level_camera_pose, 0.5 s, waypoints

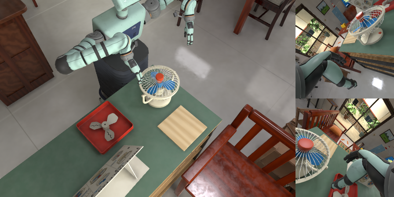R -55 947 723, 0 100 0, 55 0 -84, 70, tips 12 -3 104, 18 80 105, 4 81 105. L 253 1009 1062, 0 100 0, -22 0 97, 58, tips 13 -4 105, 17 -75 106, 3 -75 105. Base. Camera 1230, 1 85 53, 100 -1 0
R486737431500600500555500416070t500500500i500500500m500500500 L563752515500600500478500597058t500500500i500500500m500500500 B500500500

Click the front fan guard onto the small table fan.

R470734423500600500548500412070m500501500 Lt501500500
